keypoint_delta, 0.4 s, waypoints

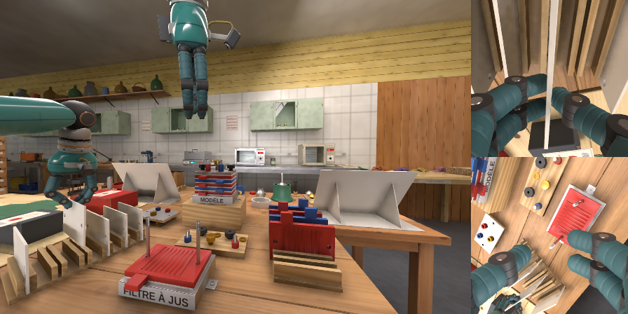R -80 -87 306, -5 92 38, 29 38 -88, 30, tips 0 -24 145, 12 23 147, -12 23 147. L -443 134 424, -22 96 15, -50 1 -86, 0, tips 0 8 145, 12 -7 146, -12 -8 146. Base. Head 1 1. Camera 292, 0 3 100, 100 0 0

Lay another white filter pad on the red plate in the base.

R500500500498499504501502497t500500500i500501500m500500500 L570413446473462592474451589t500479488i500517491m500517492
